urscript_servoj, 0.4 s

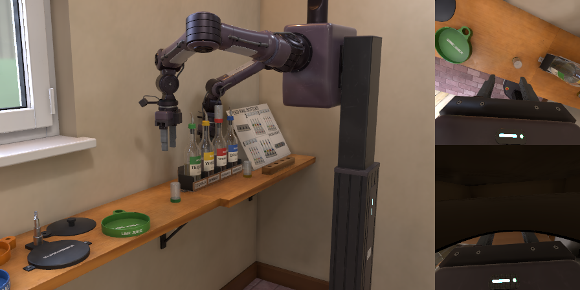R joints 90 14 -119 71 -53 7 149, 570 -55 99, 10 12 -99, 3 -99 -12, 54. L joints 122 70 -133 109 -74 6 -38, 425 368 212, 0 0 -100, 26 -97 0, 54. Torso joints 799. Base. Camera -502 1476 496, 54 -82 -19, -84 -55 0
servoj([1.5678, 0.2483, -2.0796, 1.2422, -0.9267, 0.1268, 2.6055]) # right
rq_move(131) # right
servoj([2.1295, 1.2206, -2.3201, 1.9109, -1.2994, 0.0992, -0.6717]) # left
rq_move(131) # left
set_torso([0.799])
set_base([0.000, 0.000, 0.0000])

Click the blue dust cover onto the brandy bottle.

servoj([1.5278, 0.2651, -2.0839, 1.2706, -0.8627, 0.0144, 2.6220]) # right
servoj([2.1284, 1.2196, -2.3205, 1.9079, -1.2984, 0.1001, -0.6736]) # left
